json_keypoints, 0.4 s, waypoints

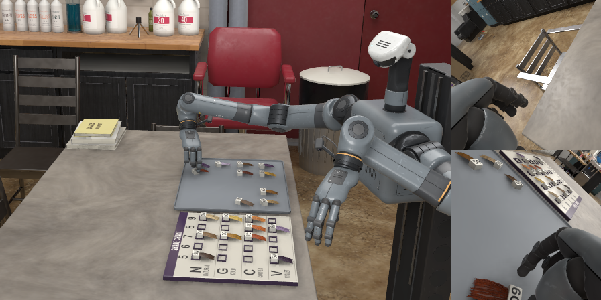R 559 -485 794, 0 3 -100, 5 100 3, 23, tips 17 19 124, 26 73 125, 6 44 74, -13 40 66. L 434 442 1003, 0 0 -100, -71 -70 0, 96, tips 17 13 122, 29 -106 123, 6 -107 125, -18 -107 121. Base. Camera 944 1599 1633, -22 -91 -34, -97 22 2
{"right": {"points": [558.6, -488.7, 913.8, 558.2, -506.0, 793.2, 560.2, -463.5, 794.6], "thumb": [16.8, 19.3, 124.2], "index": [25.9, 72.9, 125.2], "middle": [5.6, 43.9, 74.4], "ring": [-13.1, 40.1, 66.4]}, "left": {"points": [434.5, 442.0, 1123.0, 392.8, 401.7, 1003.0, 475.7, 482.8, 1003.0], "thumb": [17.0, 12.7, 122.0], "index": [29.1, -106.0, 123.5], "middle": [5.6, -106.9, 124.6], "ring": [-18.0, -107.0, 121.0]}, "base": [0.0, 0.0, 0.000]}

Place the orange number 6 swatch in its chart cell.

{"right": {"points": [558.6, -488.2, 903.3, 558.9, -494.4, 783.0, 559.8, -474.4, 783.6], "thumb": [16.8, 28.3, 123.3], "index": [24.5, 64.3, 124.3], "middle": [5.6, 43.9, 74.5], "ring": [-13.2, 40.0, 66.5]}, "left": {"points": [434.3, 442.3, 1122.8, 392.7, 401.9, 1002.9, 475.5, 483.1, 1002.8]}}
